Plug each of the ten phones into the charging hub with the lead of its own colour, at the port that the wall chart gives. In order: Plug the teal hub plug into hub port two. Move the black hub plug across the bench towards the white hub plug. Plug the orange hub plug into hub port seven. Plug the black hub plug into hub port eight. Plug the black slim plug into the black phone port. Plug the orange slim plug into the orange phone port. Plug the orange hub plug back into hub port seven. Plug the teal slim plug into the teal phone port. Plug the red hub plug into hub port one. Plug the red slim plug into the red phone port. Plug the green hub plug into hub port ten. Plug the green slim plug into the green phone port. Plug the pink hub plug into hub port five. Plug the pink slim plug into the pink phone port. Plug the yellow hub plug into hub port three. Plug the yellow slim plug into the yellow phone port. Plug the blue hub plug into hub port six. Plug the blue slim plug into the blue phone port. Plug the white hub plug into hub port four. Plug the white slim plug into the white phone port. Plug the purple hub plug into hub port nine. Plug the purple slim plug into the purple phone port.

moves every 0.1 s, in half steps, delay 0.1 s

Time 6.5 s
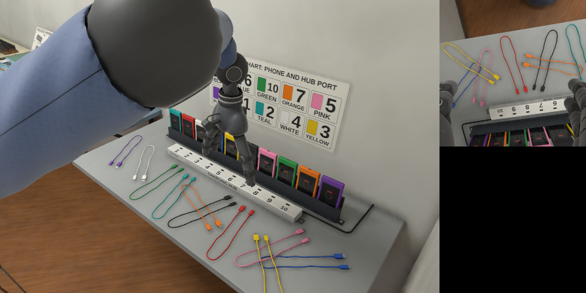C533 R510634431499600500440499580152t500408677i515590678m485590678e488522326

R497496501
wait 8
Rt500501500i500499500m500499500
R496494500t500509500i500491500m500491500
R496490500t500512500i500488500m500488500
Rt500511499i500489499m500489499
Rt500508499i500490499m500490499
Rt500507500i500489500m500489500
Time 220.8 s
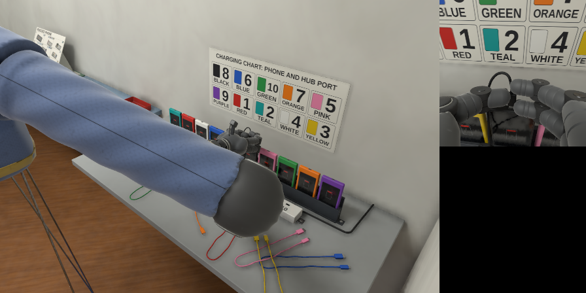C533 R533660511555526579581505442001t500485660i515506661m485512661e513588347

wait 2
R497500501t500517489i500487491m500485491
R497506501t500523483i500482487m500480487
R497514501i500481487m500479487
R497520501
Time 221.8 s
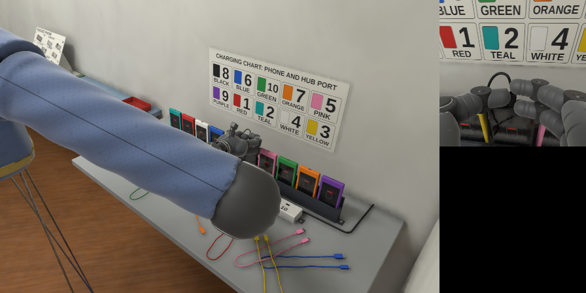C533 R533662510555525580581507442001t500485660i515505661m485513661e512589347

R494514503483500493500
R495516502
R495516497495500497500
hold
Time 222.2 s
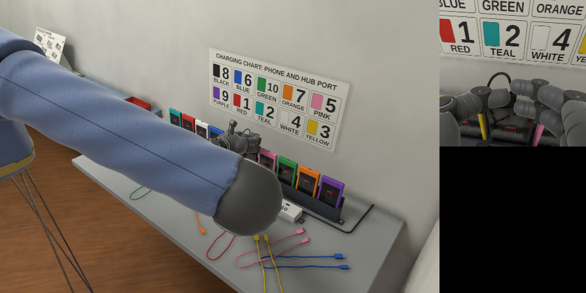C533 R533662511556529578581501441001t500485660i515506661m485513661e513588348

hold
R496508498t500523483
R495502497t500519487i500487490m500483490
R496500498t500507494i500500495m500495495
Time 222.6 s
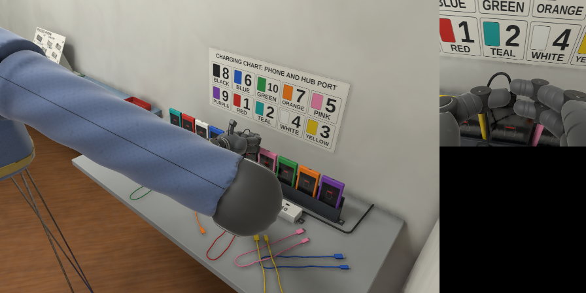C533 R532662511556529577581501441001t500485660i515505661m485513662e513588348

Rt500496499i500512498m500505498
Rt500493500i500514499m500507499
Rt500492501i500514501m500508500
Rt500495500i500507501m500504500
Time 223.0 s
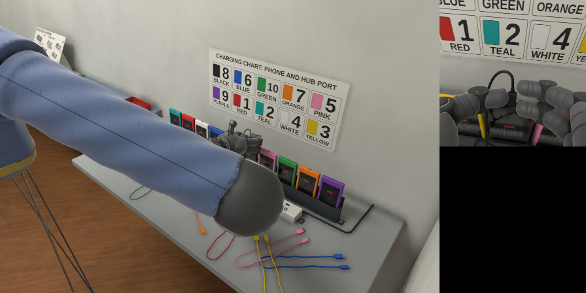C533 R533663511556530577581500441013t500481659i515516659m485517660e513588347

Rt500499500i500502501m500501500
Ri500499500
hold
R495496497t500501500
R489492487t500503498i500498499m500498499
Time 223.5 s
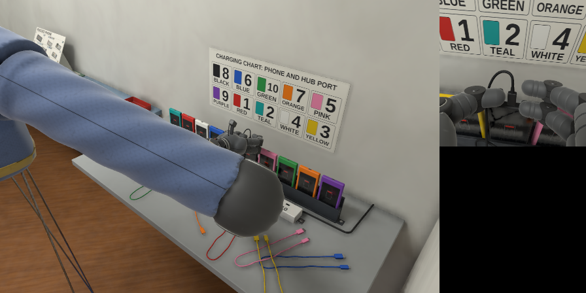C533 R532662510556530577581500441018t500479659i515520660m485520660e513588347

R479488472t500502500i500498500m500498500
R467484443t500503499i500497499m500497499e490480451
R458484415498498499500t500506497i500495498m500495498e485468428
R458492394485488498500t500499500i500500501m500500501e482436401
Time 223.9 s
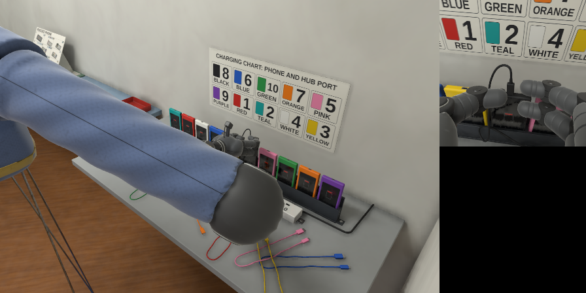C533 R528660502556530577581500441013t500482658i515518660m485517659e512586342

R462504387470478497500i500501501e476412386
R467512395455466495500e474394390
R470518410447460493500
R474520424446458495500m500501500
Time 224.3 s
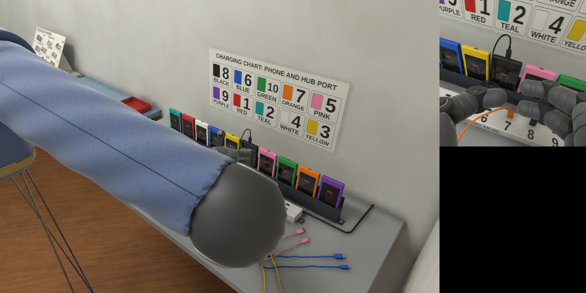C533 R520662480544547577589485458014t500481658i515518660m485517660e507571321

R474522431445456499500
R472522432444456501500
R472522432443456503500
R467524431442456507500
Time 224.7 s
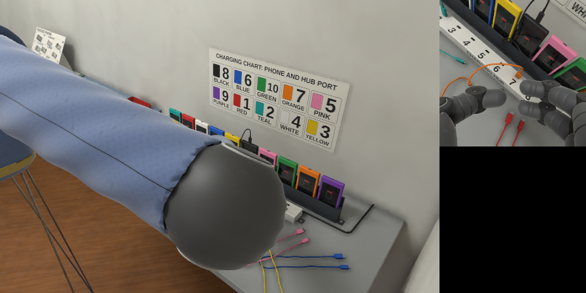C533 R513668465524572565596473495015t500480658i515518660m485518660e504558311

R463528431438458509500e533482552
R458530431437464511500e544490577
R454532434436470513500e553498598
R448536433434478512500
